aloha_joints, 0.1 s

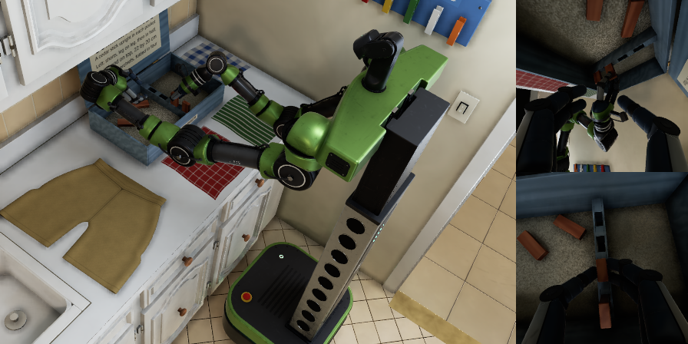R joints -15 32 90 33 -83 98, 723 -7 91, 53 2 -85, 4 -100 0, 9, tips 0 -12 145, 12 13 146, -12 14 146. L joints 10 61 45 68 -87 153, 755 149 202, -25 -68 -69, 77 -57 28, 44, tips 0 31 145, 12 -30 147, -12 -30 146. Torso joints 566. Base. Camera -259 1169 1539, 28 -58 -77, -79 -59 15
[0.177, 1.057, 0.790, 1.191, -1.526, 2.679, 0.35, 0.000, 0.031, 0.145, 0.012, -0.030, 0.147, -0.012, -0.030, 0.146, -0.258, 0.561, 1.564, 0.573, -1.453, 1.715, 0.07, 0.000, -0.012, 0.145, 0.012, 0.013, 0.146, -0.012, 0.014, 0.146, 0.566, 0.000, 0.000, 0.000]

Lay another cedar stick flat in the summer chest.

[0.177, 1.057, 0.789, 1.191, -1.526, 2.679, 0.35, 0.000, 0.031, 0.145, 0.012, -0.030, 0.147, -0.012, -0.029, 0.146, -0.259, 0.555, 1.556, 0.573, -1.441, 1.709, 0.00, 0.000, 0.000, 0.139, 0.012, 0.000, 0.142, -0.012, 0.003, 0.142, 0.566, 0.000, 0.000, 0.000]
